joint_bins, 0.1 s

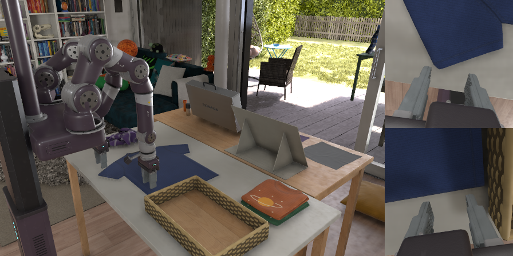R joints -3 25 84 71 -1 0 4, 304 -175 872, 0 0 -100, 1 -100 0, 46. L joints -23 50 50 110 0 -29 23, 216 122 871, -1 1 -100, 1 -100 -1, 48. Torso joints 884. Base. Camera -280 -1199 1602, 58 72 -38, 78 -63 0

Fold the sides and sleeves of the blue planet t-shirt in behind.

128 132 127 125 128 127 128 125 128 131 128 125 128 128 128 129 128 128 128 128
